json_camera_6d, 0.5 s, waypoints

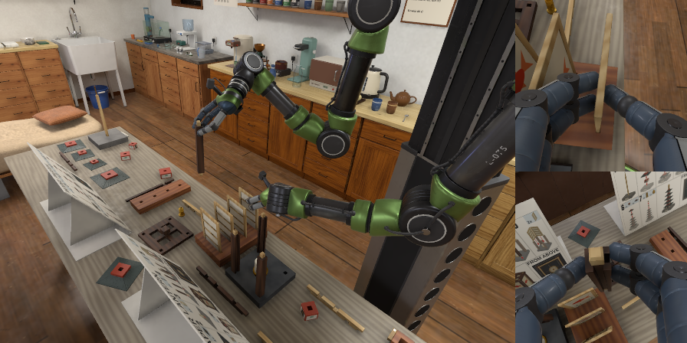R -167 -125 864, -73 67 13, -34 -53 78, 16, tips 0 -18 145, 12 14 146, -12 14 147. L -12 102 1019, -56 24 79, 71 -36 61, 0, tips 0 9 144, 12 -9 146, -12 -8 146. Base. Camera 795, 4 -84 -54
{"right": {"position": [-0.167, -0.125, 0.864], "rotation": [-0.592, -0.523, -0.614, -0.341, -0.527, 0.778], "gripper": 0.016, "thumb": [0.000, -0.018, 0.145], "index": [0.012, 0.014, 0.146], "middle": [-0.012, 0.014, 0.147]}, "left": {"position": [-0.012, 0.102, 1.019], "rotation": [-0.434, -0.900, -0.034, 0.707, -0.363, 0.607], "gripper": 0.000, "thumb": [0.000, 0.009, 0.144], "index": [0.012, -0.009, 0.146], "middle": [-0.012, -0.008, 0.146]}, "base": [0.000, 0.000, 0.000]}

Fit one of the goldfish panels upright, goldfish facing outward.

{"right": {"position": [-0.167, -0.125, 0.864], "rotation": [-0.591, -0.523, -0.614, -0.341, -0.527, 0.778], "gripper": 0.002, "thumb": [0.000, -0.011, 0.142], "index": [0.012, 0.008, 0.144], "middle": [-0.012, 0.008, 0.145]}, "left": {"position": [-0.013, -0.035, 0.903], "rotation": [-0.492, -0.866, -0.085, 0.610, -0.413, 0.677], "gripper": 0.000, "thumb": [0.000, -0.009, 0.136], "index": [0.012, 0.004, 0.140], "middle": [-0.012, 0.007, 0.140]}, "base": [0.000, 0.000, 0.000]}
